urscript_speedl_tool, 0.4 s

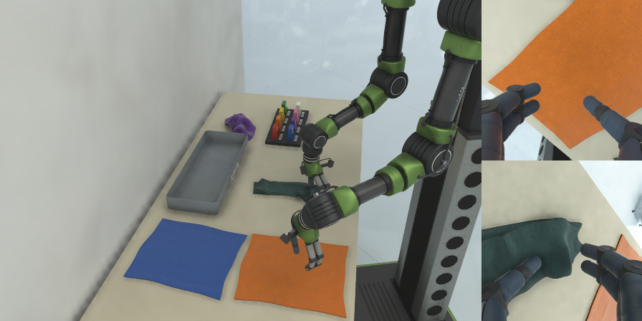R 250 1042 1300, 22 81 -54, 31 -58 -75, 48, tips 0 -34 146, 12 31 146, -12 31 147. L 144 963 937, 0 100 0, -51 0 86, 52, tips 0 35 145, 12 -34 147, -12 -34 147. Base. Camera 1080, -2 55 83, 100 4 0

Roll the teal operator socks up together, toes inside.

speedl(in_tool([0.001, 0.022, -0.019, 0.20, 0.02, -0.01]), a=5) # right
rq_move(181) # right
set_thumb([0.000, 0.022, -0.005]) # right
set_index([0.000, -0.007, -0.001]) # right
set_middle([0.000, -0.011, -0.003]) # right
speedl(in_tool([0.000, 0.000, 0.000, 0.00, 0.00, 0.00]), a=5) # left
rq_move(151) # left
set_thumb([0.000, 0.000, 0.000]) # left
set_index([0.000, 0.000, 0.000]) # left
set_middle([0.000, 0.000, 0.000]) # left
set_base([0.000, 0.000, 0.000])
